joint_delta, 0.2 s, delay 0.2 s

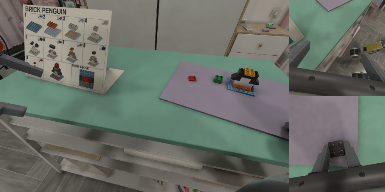R joints -47 27 83 135 -117 102 14, 150 -535 29, 34 -27 -90, -62 -79 0, 30. L joints 61 41 -32 104 -69 90 -41, 413 100 181, -8 -78 -62, -99 16 -7, 110. Torso joints 275. Base. Camera 117 -33 355, 68 -30 -67, -40 -92 0

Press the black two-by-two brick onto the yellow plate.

R509594514484522546574470 L500500500499500500500500 B500500500
